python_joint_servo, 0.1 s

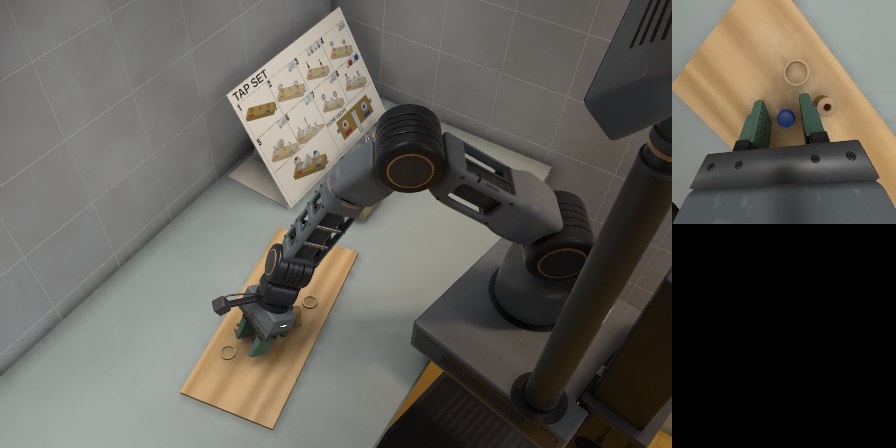R joints -42 47 105 82 18 64, 403 390 877, 9 49 -86, 99 -17 0, 37. Torso joints 573. Base. Camera -149 724 1938, 46 -47 -76, -71 -70 0
arm.servo_j([-0.740, 0.826, 1.840, 1.440, 0.312, 1.118])
arm.gripper.move(0.037)
torso.move(0.573)
base.move(0.000, 0.000, 0.000)

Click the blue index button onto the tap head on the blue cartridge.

arm.servo_j([-0.741, 0.837, 1.836, 1.466, 0.310, 1.093])
